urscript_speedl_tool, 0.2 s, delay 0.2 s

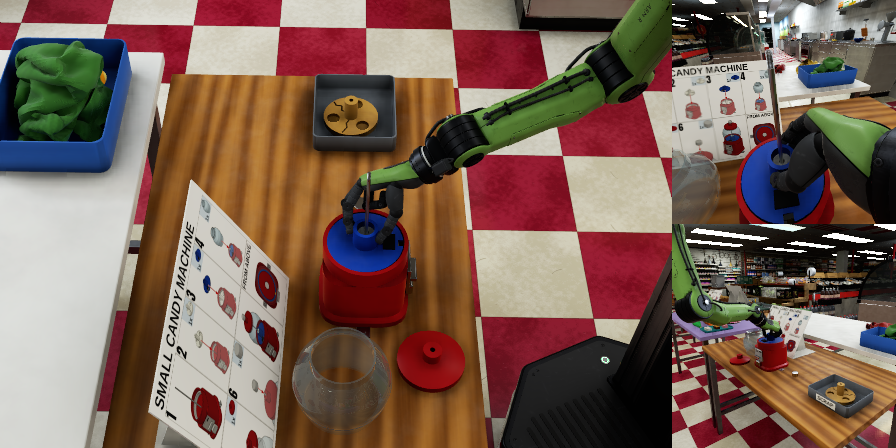R 61 1238 1015, -27 81 -52, -90 -1 44, 35, tips 15 21 124, 24 72 125, 6 72 125, -10 44 56. Base. Camera 1406, 1 77 64, 100 -1 0

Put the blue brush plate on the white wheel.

speedl(in_tool([-0.015, 0.003, 0.015, 0.00, 0.00, 0.00]), a=5)
rq_move(200)
set_thumb([0.000, 0.000, 0.000])
set_index([0.000, 0.000, 0.000])
set_middle([0.000, 0.000, 0.000])
set_ring([0.000, 0.000, 0.000])
set_base([0.000, 0.000, 0.00])
